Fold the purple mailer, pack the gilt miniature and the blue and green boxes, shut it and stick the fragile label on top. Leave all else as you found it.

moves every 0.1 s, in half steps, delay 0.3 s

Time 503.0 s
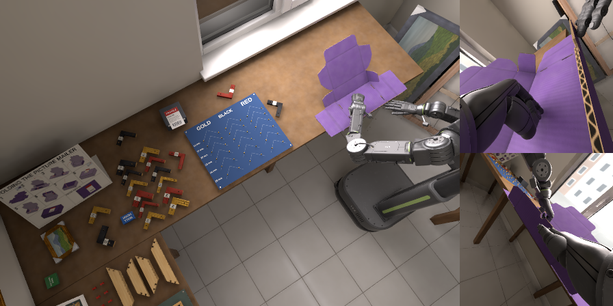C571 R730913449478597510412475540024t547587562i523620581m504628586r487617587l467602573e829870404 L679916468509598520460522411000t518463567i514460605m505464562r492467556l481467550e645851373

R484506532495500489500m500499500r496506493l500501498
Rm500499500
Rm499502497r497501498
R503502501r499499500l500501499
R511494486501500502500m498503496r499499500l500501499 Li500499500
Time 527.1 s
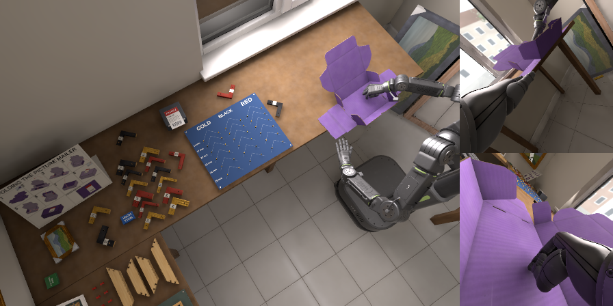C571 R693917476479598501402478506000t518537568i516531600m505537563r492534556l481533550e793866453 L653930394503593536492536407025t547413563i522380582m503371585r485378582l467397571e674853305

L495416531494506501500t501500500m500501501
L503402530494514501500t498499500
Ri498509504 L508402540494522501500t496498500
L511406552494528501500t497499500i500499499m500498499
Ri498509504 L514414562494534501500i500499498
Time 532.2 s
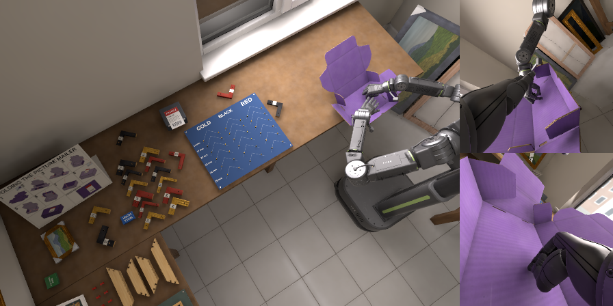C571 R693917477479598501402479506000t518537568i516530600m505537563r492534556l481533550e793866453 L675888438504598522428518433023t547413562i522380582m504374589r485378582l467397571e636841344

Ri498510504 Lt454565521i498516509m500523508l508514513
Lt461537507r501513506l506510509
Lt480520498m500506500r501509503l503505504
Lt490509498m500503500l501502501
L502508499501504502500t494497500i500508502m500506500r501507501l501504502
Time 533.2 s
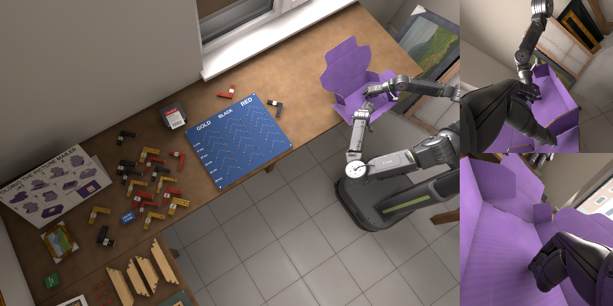C571 R693917477479598501402479506000t518537568i516531599m505537563r492534556l481533550e793866453 L675890437504597522426517435074t513503605i518419606m503415605r490415602l476415587e636841344

Ri498506504 L503536501500514500500t500496500i500504500m500505500r500505500
L504524503t500497500i500506500m500505500r500505500
Lt500498500i500506500m500505500r500505500l500504500
L504504503t500497500m500505500l500504500
L504502503t500496500i500506500m500505500r500505500l500504500
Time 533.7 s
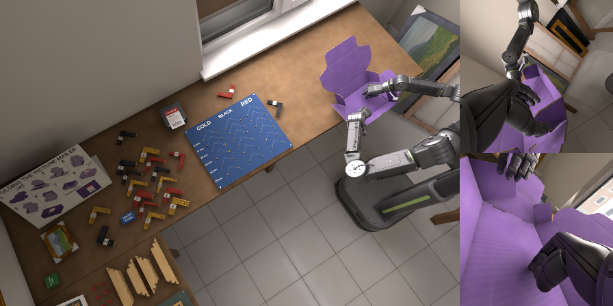C571 R693917477479598501402479506000t518537568i516531599m505537563r492534556l481533550e793866453 L674899436506597522418518445040t513487605i518436606m503433605r490433602l477430592e638844346

Ri498508504 L504500505t500495500i500506500m500505500r500505500l500504500
L504500505t500495500i500506500m500505500r500505500l500504500
L504500505t500494500i500506500m500506500r500505500l500505500
Ri498509504 Lt500494500i500506500m500506500r500505500l500505500
L504500503t500494500i500507500m500506500r500505500l500505500
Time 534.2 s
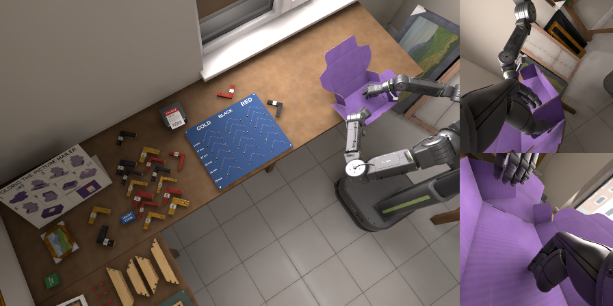C571 R693917477479598501402479506000t518537568i516530600m505537563r492534556l481533550e793866453 L675901437506597522417517446028t513483605i518444606m503440605r490440602l477435592e638845346

Ri498510504 Lt500494500i500507500m500506500r500505500l500505500
Lt500494499i500507499m500506499r500505500l500505500
Ri498511505 Lt500493499m500506499r500505500l500506500
Ri498510505 Lt500494500m500505500r500505500l500506500
Lt500501500m500504500r500505500l501506500
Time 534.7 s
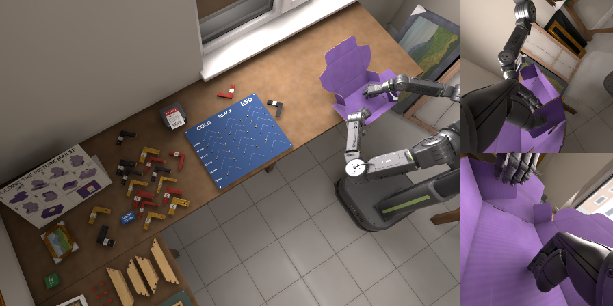C571 R693917477479598501402479506000t518537568i516531600m505537563r492534556l481533550e793866453 L675901437506597522417517446011t513474605i518454606m504449606r490448602l476443592e638846347

Lt500496499i500503499m500501500r500506500l501507500
L500502504497502499500t503478491i499512495m500504498r500507500l500509500
L495504513495502498500t505463479i498520490m500508495
L490506522491502495500t507459472i496524486m501510494r501507496
L487510528490502493500t506461473i495524485m501509494r502510495
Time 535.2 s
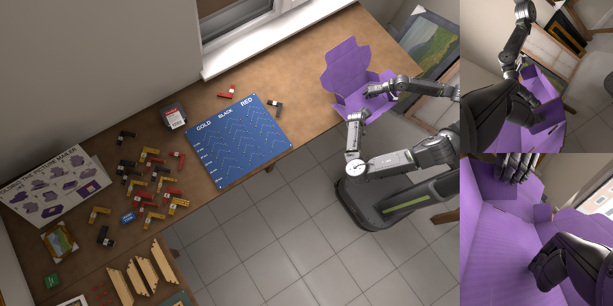C571 R693917477479598501402479506000t518537568i516531600m505537563r492534556l481533550e793866453 L675901437506597522417517446002t512471605i518457606m504456605r489456602l477452592e638846347

L485512529490502493500t507461473i497526485m501510494r503511494l501501500
R504516500i498509504 L483514530490502493500
R504514500 L482518528490502493500
R504512500 L484520527490502493500t506461473i497526484r501510495
R504510503 L484520527491504495500
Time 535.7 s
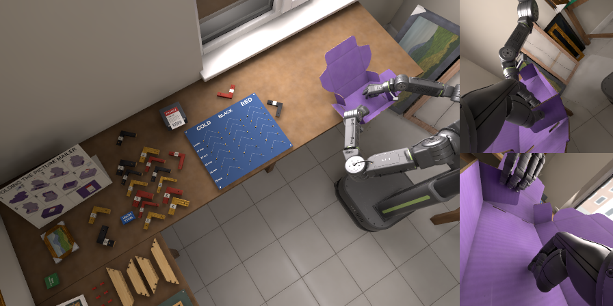C571 R693917477479598501402479506000t518537568i516531600m505537563r492534556l481533550e793866453 L673902440510598517417517447000t513467604i518458605m502457604r488457603l476459592e639848352

R501510506500504500500i498508504 L484516527495506498500
R498510510500508500500 L483512525497508499500r504511494
R497510512500510500500i498507504 L483508525500510500500
R495510513500510500500 L483506525501510502500
R496510515500512500500i498508504 L483506525501510502500
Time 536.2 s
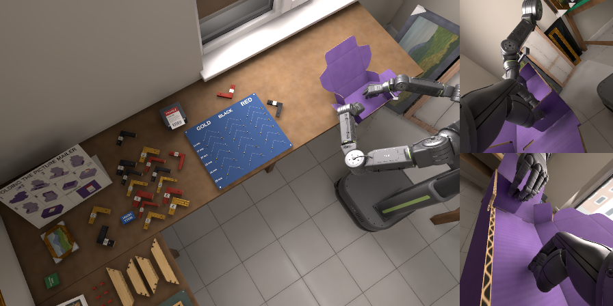C571 R693917477479598501402479506000t518537568i516532600m505537563r492534556l481533550e794866453 L670905445515599509416517448000t513467604i518458605m501458604r487459603l477460592e641850360

R495512513502510499500 L484508523501508502500t504462474r502510495
Ri498509504 L490510516
Ri498510505 L493516510
R501514502 L496520506
Ri498511505 L496522506500500500500t503462474m503510494r503511494
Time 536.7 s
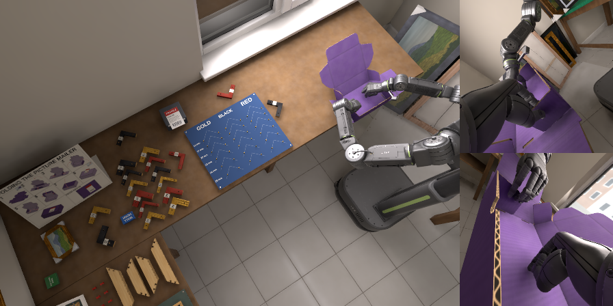C571 R692917479479598503403479513000t518537568i517530599m505537563r492534556l481533550e792867452 L667905450516599507413517454000t514467604i518458606m501458604r489459603l477460592e642850367

Lt505461473i497525485m503509495r503508496
Ri498511505
hold
hold
R511470504499494498500
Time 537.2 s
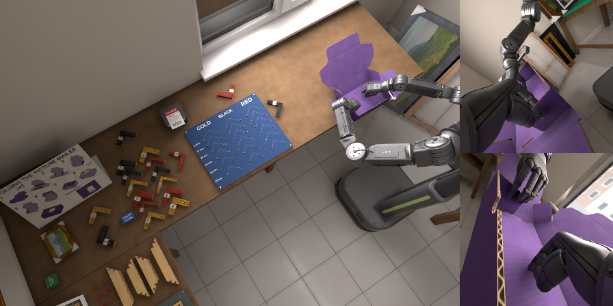C571 R692917480479598504403478514000t518537568i516531599m505537563r492534556l481533550e792867451 L666906450516598507412517456000t514466604i518458606m502458604r488459603l477460592e643851369

R521424508499488498500 L499518503
R530384512498484501500
R540370519499480503500i500501501
R556388540496472506500 L500516500
R572414568493464512500i500499500
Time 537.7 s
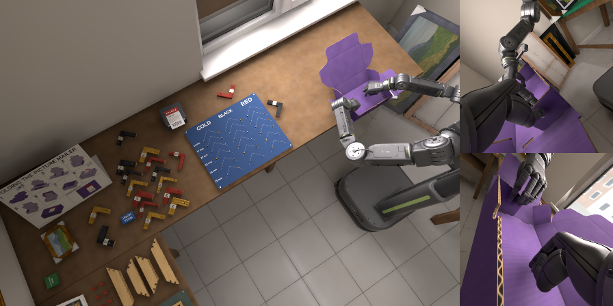C571 R693913480479598503403479512000t518537568i515540604m505537563r492534556l481533550e794866453 L666906451516598507412518456000t515465603i518457606m503457604r490459603l477460592e643851369

R583442594489460518500
R585460602489462523500
R561474579491472519500 L502516499
R535484546495484513500
hold
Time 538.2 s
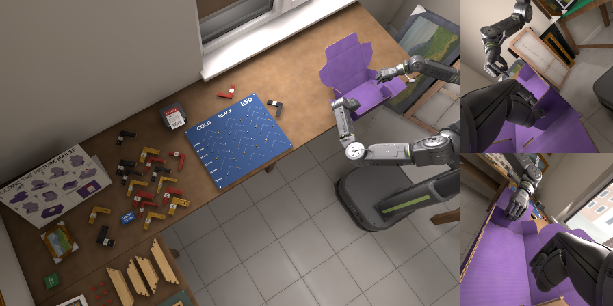C571 R705893489475597496404475493000t518537568i514541605m505537563r492534556l481533550e805856463 L666906451516598507412517456000t515465603i518457606m503457604r490459603l477460592e643851369

hold
R501498502
hold
Rt501502501i499505501m500500501
Rt511512506i498526504m499500512r500499505l500499501
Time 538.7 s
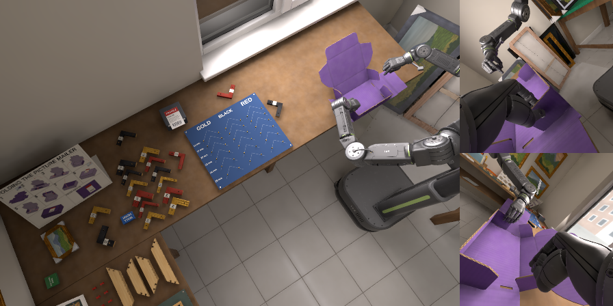C571 R713889499467594489408466483000t518537568i514540605m505537563r492534556l481533550e806853466 L666906451516598507412517456000t515466603i518457606m503457604r490459603l477460592e643851369

Rt522524506i501555496m498524538r499505526l499499511
Rt526533501i504568481m498569536r496539544l493518534
Rt519535491i508553474m499585511r495583523l485555530
Rt509528485i508528479m500563488r496576502l486566510
Rt500517489i505512488r495544485l491551488
Ri503504495m501509492l498519489
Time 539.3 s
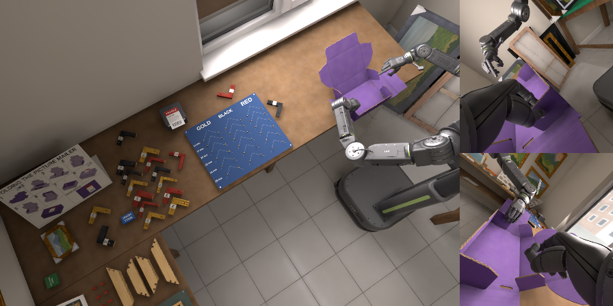C571 R713889499467594489408466483005t539559576i514592603m503561602r491541585l481533566e806853466 L666906451516598507412517456000t515466603i518457606m503457604r490459603l477460592e643851369

Rt497503498i501502497m500506494r498507493l500506494
R493522514497498504500i500500499l500503497
R480558538495494509500t499500501i500500499l500503497
R469588552492490515500i500500499
R466600555492488515500t500500501i500503496r500501499l500501498 L500516500
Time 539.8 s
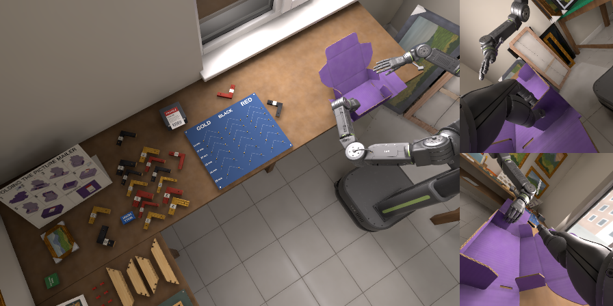C571 R713889499467594489408466483023t547587562i522619584m504627588r486618586l466600575e806853466 L666906451516598507412517456000t515466603i518457606m503457604r490459603l477460592e643851369

R472590540493488512500l500501498
R482568519495490509500l500501499
R495546498496492506500t501500500l500501498
R504530485497490504500
R513518476497488504500i501502497
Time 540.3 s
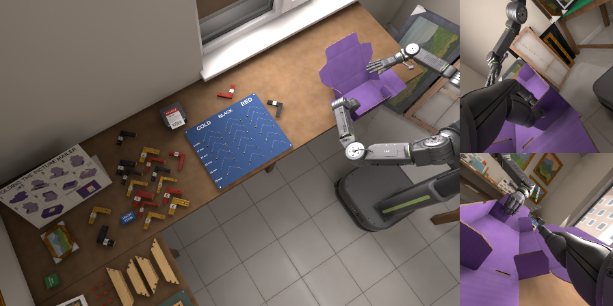C571 R708904508461590481412457479023t547587563i522618585m503629586r485622582l467602573e785853467 L666906451516598507412517456000t515466603i518457606m503457604r490459603l477460592e643851369

R518510472497486504500
R521508468496486502500
R522506466496486502500t499500500
R522506466496488502500
R523508465496488502500m500501499
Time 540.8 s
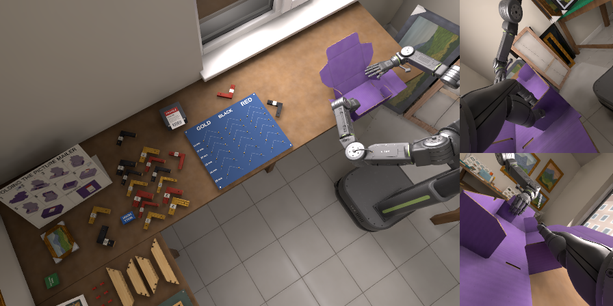C571 R708910505459588476416453474024t548587563i522618584m503629586r485622582l467602574e776850467 L666906451516598507412517456000t515465603i518457606m503457604r490459603l477460592e643851369

R522510466498490501500m501500499l500501498
R522512466498490501500l500501498e532514492
R521516464498490501500e531512495
R521518464496490500500l499501498e527508496
R520520467496492500500l499501498e524508495
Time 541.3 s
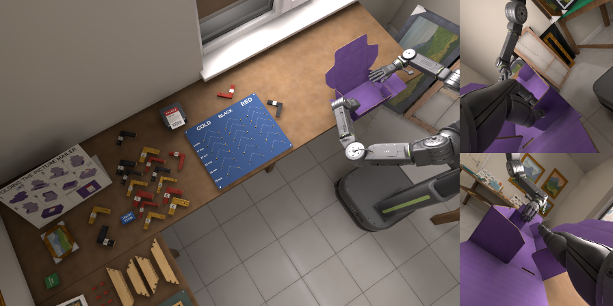C571 R713911498460587471419451467024t546587563i522618584m503629585r485622582l467602573e782854465 L666906451516598507412517456000t515465603i518457606m503457604r490459603l477460592e643851369

R517522470495494498500l499501498e520508495
R513522476495496498500e509506496
R509520482494496496500l498500498
R505516491l498499499
Rt499501500l497499499
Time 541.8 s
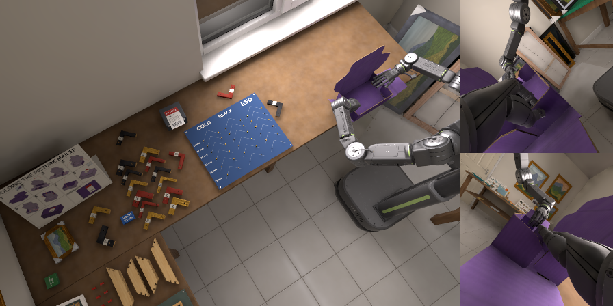C571 R717914491460586468422450462024t546587563i522618584m504629585r485622582l467604571e789857463 L666906451516598507412517456000t515466603i518457606m503457604r490459603l477460592e643851369

R501512497l497499499
Rt501500500l498499500
Rl498499499
Rt502499500l498499499
Rt500500501l498499498 L498502501500500500500
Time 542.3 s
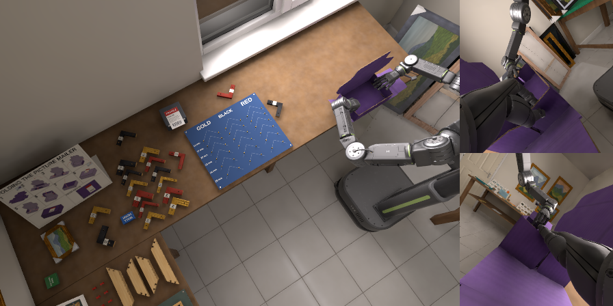C571 R718915489461585466423449462023t546588562i522618584m504629585r485622582l466606568e790857463 L666906451516598507412517456000t515466603i518457606m503457604r490459603l477460592e643851369

Rt501499501l498500498
R499508498496500497500l499499499
R499506498t501498502i500500499l500499500
Rl501498502 L500502500
Rt500498503i500500499l501498503 L500500500500500500500
Rt499498503i500503496r500500499l501498503
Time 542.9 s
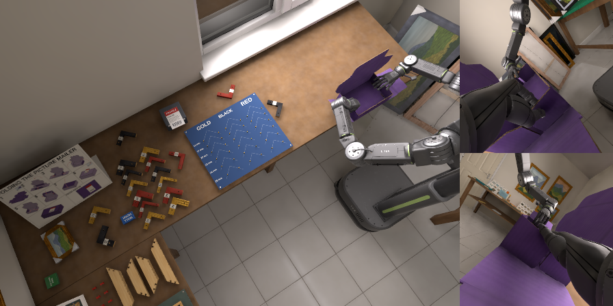C571 R718916489462585465422449463023t548588561i522618584m504629585r485622582l464606565e789857463 L666906451516598507412518456000t515465603i518457606m503457604r490459603l477460592e643851369

Ri500504495l501498503
Rt500498503r501500500l501498503 L502500499
Rr500500501l501498503 L502500499500500500500
Rr500500501l500498503
Rt500499503l500498503
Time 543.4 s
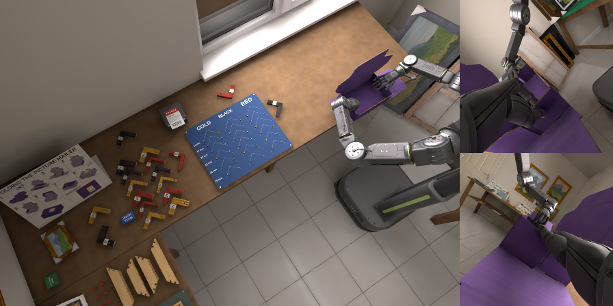C571 R718916489462585464422449463023t546587562i522618585m504629585r485622581l466604568e789857463 L666906451516598507412518456000t515465603i518456606m503457604r490459603l477460592e643850369

Rl500498503
Rl500498503 Lt503466479i497523488m501509495r501506497
Rr500501498l500498503 L500500500t501484493i499510496m501504498r500503499
Rl500498503 Lt500501500i500499500m501500500r500499500
Rl499498504 Lm501499500l500499500
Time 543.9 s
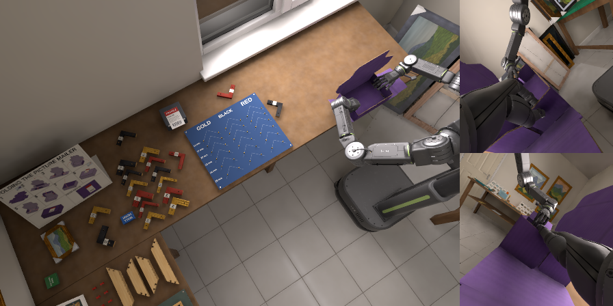C571 R718916489461585464422449463024t547587563i522618584m504629585r485622582l467603570e789857463 L666906451516598506412518457000t515465603i518456606m503457604r490459603l477460592e643850369

Rr500501499l499497504 Lt500501500i500499500m500498500r500498500l500497500
Rl499498503 Lt500501500i500498500m500498500r500498500l500496500
Lt500504500i500496500m500495500r501495500l500494500
Rr500502498 Lt499511500i500486499m500490500r501485500l499486500
Rl499496505 Lt498509500i499491499r500489499l500490500
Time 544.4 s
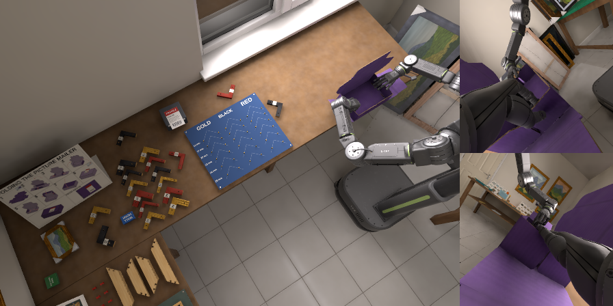C571 R718915489461585465423449462024t547587563i522618584m504629585r485621583l467604571e789857463 L666906451516598506412518457001t515468604i518454606m502455605r490456604l477458592e643850369

Lt498505500m501494500
Rt499500501l498495506 Ll500495500
Lt499500501i500501500
Rl498494506
Rt500499501l499494506
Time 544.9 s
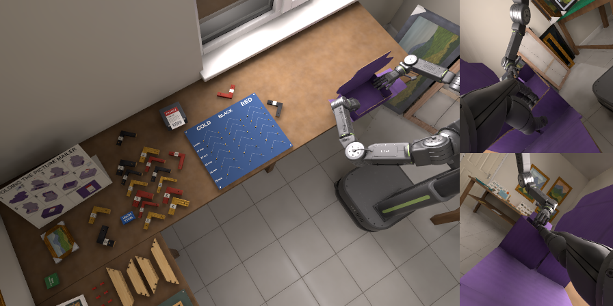C571 R718915489461585465423449462024t547587563i522618584m504629585r485622581l467605570e790857463 L666906451516598507412518456021t513477604i517444605m503445605r490444603l477446592e643850369

Rt501499500i500500499 L500498500
Rt500500501l499497502 L503486501501490502500
Ri500500499l499498502 L504470500501478502500
Rt499500501i501503496l499498502 L501450497501472502500
R501508497498500496500t500499501l499497503 L495434494500472500500
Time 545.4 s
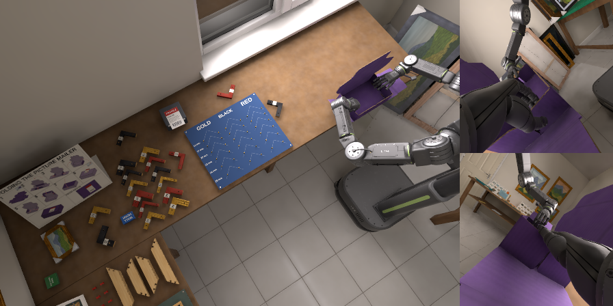C571 R718915489461585465423449462023t546587563i522617585m504629585r485622581l466602573e790857463 L666905451516598507412518456020t513477605i517445605m503444605r490444603l477442592e643850369

Rl499497503 L476420487500474500500
Ri500503496l499497503 L456410481500478500500
Rt499499502 L433406474500482500500
Rt500499502 L419410467502486499500
Rt501499502 L403430463502486499500
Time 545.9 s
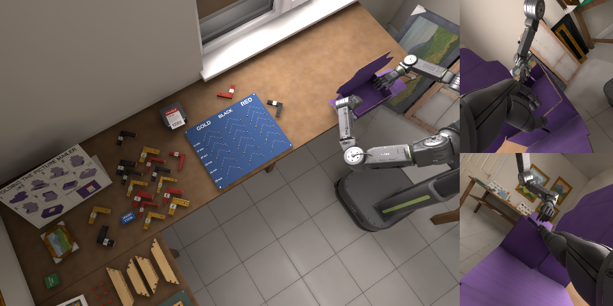C571 R718916489461585465423449462023t545588562i522618585m504629585r485622581l467602573e789857463 L664894450514599509421517441020t513477605i517445605m503444605r490444603l477442592e639847362

Rt501499502l499498503 L392454462500488500500
Rt500499502 L385482461500488500500
Rt501499502l499498502 L384502464500488500500
Rl499498502 L409510472
hold
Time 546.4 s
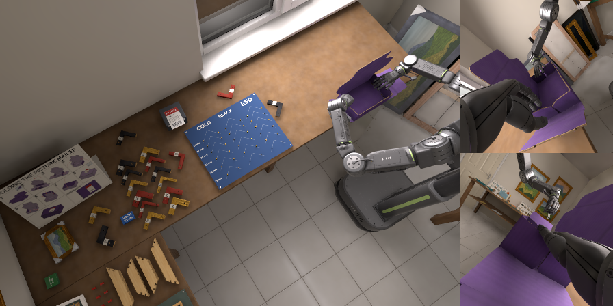C571 R718915489461585465423449462023t546587563i522618585m504629585r485622581l466603572e789857463 L645879443512599512428517433020t513477605i517445605m503444605r490444603l477442592e633837353

Rt501499501
Rt500499501
L500500500
hold
Rt500499502l500498503 L503512501499500503500e497496504
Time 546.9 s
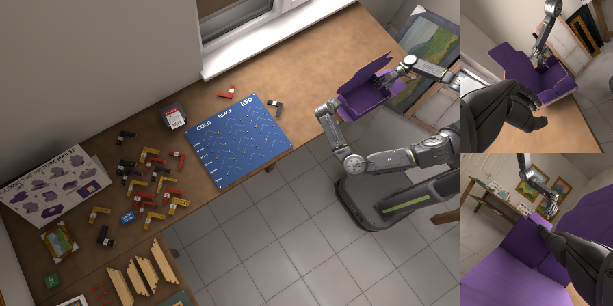C571 R718916489461585465423449462024t548587562i522618585m504629585r485622581l466603571e789857463 L631880439512598513431518430020t513477605i517445605m503444605r490444603l477442592e632835350

Rt501499502 L506538504495500504500
Rt500499502 L510562507494502505500
Rt500499501l499497503 L513574509495504504500
Rl499497504 L523566516500508500500t500504500i500496500m500496501r499496500l500496500
L538540524505510496500
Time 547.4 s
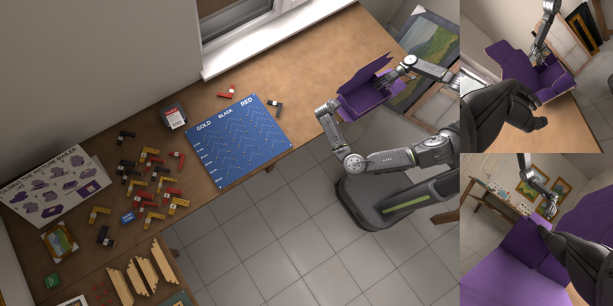C571 R718915489461585465423449462024t547587563i522618584m504629585r485622581l467605570e789857463 L632883439511599511430516430020t513477605i517445605m503444605r490444603l477442592e632835351

Rt499500500l499496505 L554514535509512491500i500496500m500495501
Rt502500500 L568498541513516485500t500505500i500489501m500487502r500494500l500495500
L569482543516516482500i501490500m500487501
Rl499496505 L568478541516514482500m500489501
Rt500500501l499495505 L568480541514508482500t500502500i500499500m500493500
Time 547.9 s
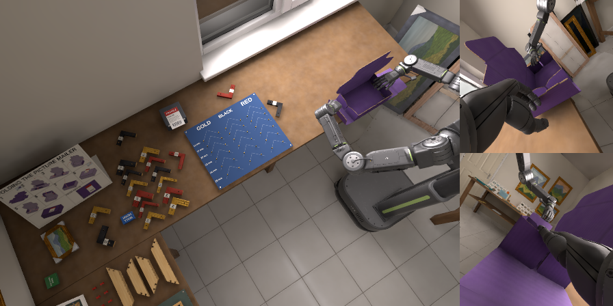C571 R717915489461585465423449462024t545587563i522618584m504629585r485622581l466605570e789857463 L637892443514598513427519434026t513481605i517442605m503444604r489440603l477438592e635841356

Ri500500499 L568486541512504483500t500505500i500498501m501493500r500496500l500496500
L565490540511502486500
Rt499500501i500500499l499496503 L561498536508500489500i500499500
Ri500503496 L555508532506500493500t500504500i500497500m500496500r500496500l500496500
L548518528t500504500i500496500m500495500r500496500e515514522
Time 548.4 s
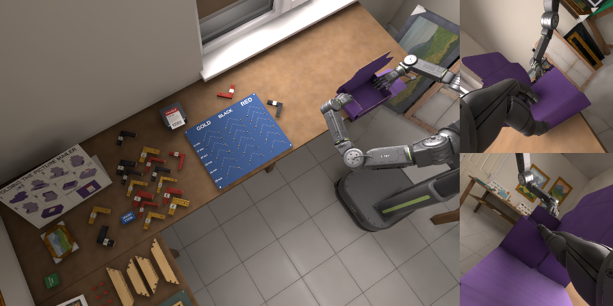C571 R718916489461585465423449462023t547587562i522617585m504629585r485622581l467602572e789857463 L651889452527594521426534442043t512487605i518433606m504429605r489434603l476432592e638846361

R502506499t501499501l499499502 L542526524499500503500t500504500i500496500r500496500l501496499
R502502499501502497500l499499501 L538534520496500506500t500505500i500494500m499495500r500495500l501496499
R502498499502504499500i501503496 L533540513492500511500t500502500m499498500r500498500l500498500
R503494501503506501500t500499501l499498503 L528544507489500514500i500495499m499501500
R503490501503506501500 L522548501487500519500m500504500
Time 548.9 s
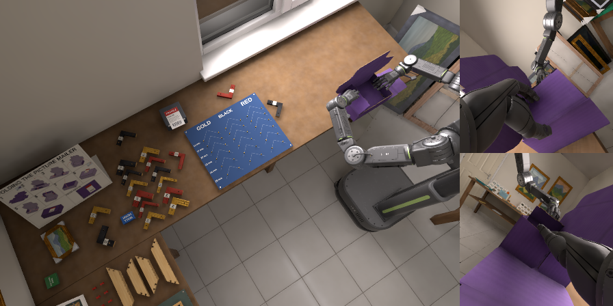C571 R718916489461585465423449462023t547587562i522618585m504629585r485622581l466602572e789857463 L661892458530592523427538443053t512493605i518430606m504424605r489428603l477426592e641850365

R502492499t499499501l500499502 L517548494482500524500i500498499m500504500
Rt499500501l501498502 L513550490480500527500t500497500i500504500m501504500r500504500l500503500
Rt501500500 L507550490478500528500i500505500m501505500
L501546493481502526500t500497500i500507501r500505500l500504500
Rt499500500l501500500 L496534495487502519500t500497499i500501500m500499500r500499500l500504500
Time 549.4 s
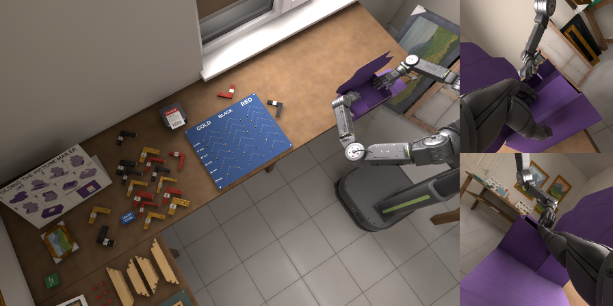C571 R718914490460586468422450463024t547586563i522618584m504629585r485622581l466601574e793858462 L666901459519597515423524441057t512494605i518425605m503424605r489427603l477425592e643851368

Rt498501500l501501499 L494524496491504513500t500497499i500499500l500504500
Rl501502498 L494514496494504507500t500496500r500498500l500504500
Rl500502498 L494512496497504504500t500495500l500504500
Rl499502497 L494510496497504504500l500504500
L494510496499504503500t500496500l500504500
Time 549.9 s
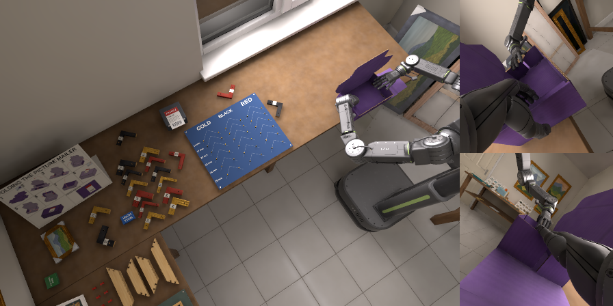C571 R718914490460586468422450464024t547587563i522618584m504629585r485622581l467600575e794858462 L665909458505600504420507440050t512489604i518428605m503425605r489428602l477432592e643850372

Ri500502497 L494510496499504503500t500496500l500499500
Rt501500500 L494508496498504501500t501493499i500505500m500502500l500494500
L494508496496504502500t500495499r500501500l500495500
L494508496498504501500t500496499i500506500m500503500l500499500
Rt497501500 L496506495t500497500i500506500m500503500l500499500
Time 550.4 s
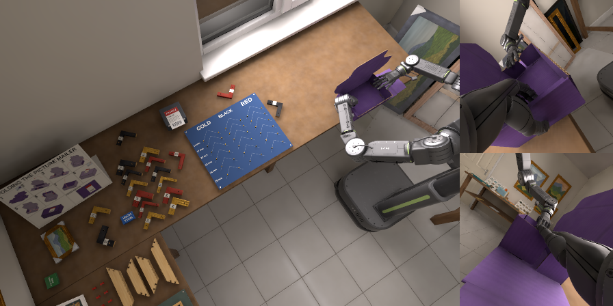C571 R718914490460586468422450464024t547587563i522618584m504629585r485622581l466603571e793858462 L664911457503600503418504442045t513484604i518428605m503425605r489428602l477435592e644850373

L496504495501502502500t500497500i500506500
Lt500497500m500502500r500501500l500499500
Rt501500500 L496502495t500496500i500506500m500502500
Lt500495499i500506500m500502500
L496502497t500494499i500507500m500503500r500501500
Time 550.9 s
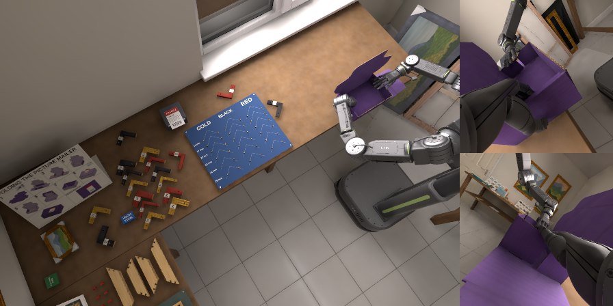C571 R718914490460586468422450464023t545588562i522618584m504629585r485622581l466603571e793858462 L663912457503600502417503444037t513480604i518432605m503429605r489429602l477430592e644851374

Rt501499500 L498502496t500493498i500508499m500503500
Lt500492498i500508499m500503500r500502500
Lt500491498i500508499m500503500
Rt499500500 Lt500490498i500508499m500503500r500502500
Rt502499500 Lt501489497i499509498m500503499r500502500
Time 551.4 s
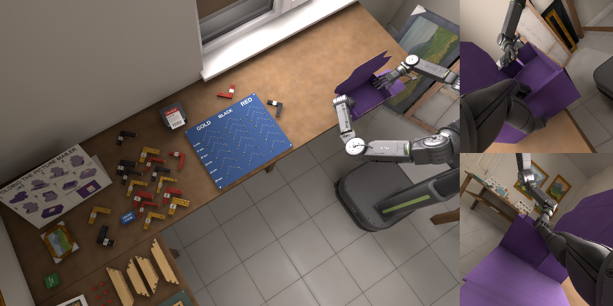C571 R718914490460586468422450464023t546587562i522618584m504629585r485622581l466603571e793858462 L662912456502600502417503444029t513476603i518436605m503433605r489430602l477430592e644851373

Rt499501501 Lt501488497i499510498m500503499r500502499
Lt501487496i499511498m500504499r500503499
Lt501486496i500512498r500503500
Lt502485495
Rt501500500l500501500 Lt502483494i500513497m500504499r500502500
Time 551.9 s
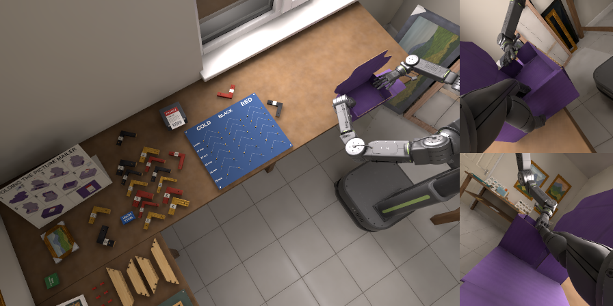C571 R718914490460586468422450464024t547587562i522618584m504629585r485622581l466603571e793858462 L662912456502600502417503444024t513473603i517438605m503436605r489433602l477430592e644851373

Rt501500500 Lt502482494i500514497r500503500
Lt502481493m500505499r500503500
Rt501500500l501498502 Lt502480492i499515496r500503500
Ri500499500 Lt502479491i499516495m500505499r500503499
Rt499500500 L500498500504500494500t502478491m500505499r500504499
